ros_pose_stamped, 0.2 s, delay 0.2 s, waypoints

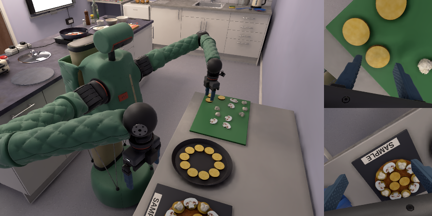R 643 -492 223, 0 0 -100, 8 100 0, 110. L 555 307 47, 0 0 -100, 78 -63 -1, 55. Camera 920 -825 775, -44 69 -58, 84 54 1
right_pose: {position: {x: 0.6425, y: -0.4919, z: 0.2234}, orientation: {x: -0.042, y: -0.999, z: 0.000, w: 0.002}}
right_gripper: {position: 0.1100}
left_pose: {position: {x: 0.5548, y: 0.3075, z: 0.0469}, orientation: {x: -0.903, y: -0.429, z: 0.001, w: 0.003}}
left_gripper: {position: 0.0549}

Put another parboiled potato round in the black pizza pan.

right_pose: {position: {x: 0.6424, y: -0.4915, z: 0.2237}, orientation: {x: -0.038, y: -0.999, z: 0.000, w: 0.001}}
left_pose: {position: {x: 0.5557, y: 0.3116, z: 0.0247}, orientation: {x: -0.896, y: -0.443, z: 0.001, w: 0.003}}
